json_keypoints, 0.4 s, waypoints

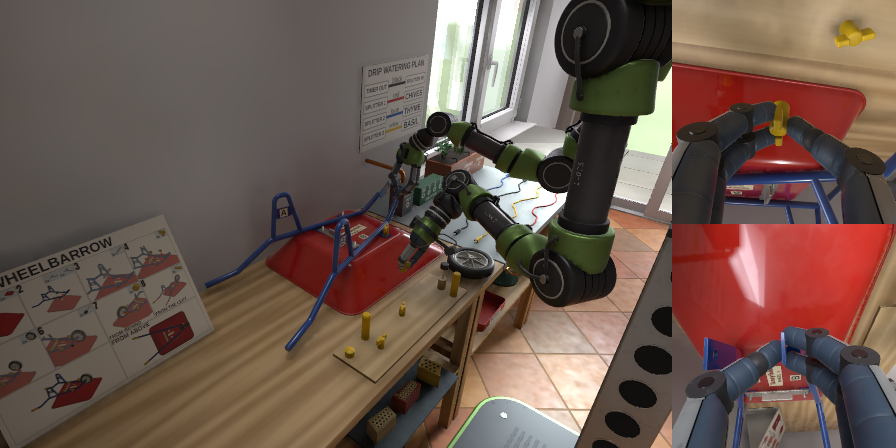R 606 -88 175, 0 37 -93, -100 0 0, 0, tips 0 -7 144, 12 7 146, -12 6 145. L 419 157 113, 39 8 -92, -7 100 6, 5, tips 0 10 145, 12 -13 146, -12 -12 146. Base. Camera -59 967 730, 58 -66 -48, -75 -66 1
{"right": {"points": [606.0, -132.7, 286.1, 615.7, -88.0, 174.7, 595.7, -88.1, 174.7], "thumb": [0.0, -7.1, 144.4], "index": [11.5, 6.8, 145.6], "middle": [-11.5, 6.0, 145.5]}, "left": {"points": [372.1, 146.8, 223.3, 418.0, 169.2, 113.9, 419.8, 144.1, 112.5], "thumb": [0.0, 9.6, 145.0], "index": [11.5, -13.5, 146.3], "middle": [-11.5, -11.8, 146.4]}, "base": [0.0, 0.0, 0.000]}

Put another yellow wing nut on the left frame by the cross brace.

{"right": {"points": [605.7, -132.2, 286.4, 615.5, -87.5, 175.0, 595.4, -87.6, 175.0], "thumb": [0.0, 19.6, 127.7], "index": [11.5, -17.1, 131.7], "middle": [-11.5, -18.0, 131.4]}, "left": {"points": [500.5, 149.0, 284.0, 544.4, 172.5, 174.4, 549.2, 153.1, 174.0], "thumb": [0.0, -5.7, 137.9], "index": [11.5, -2.1, 141.8], "middle": [-11.5, 0.1, 141.7]}, "base": [0.0, 0.2, 0.000]}
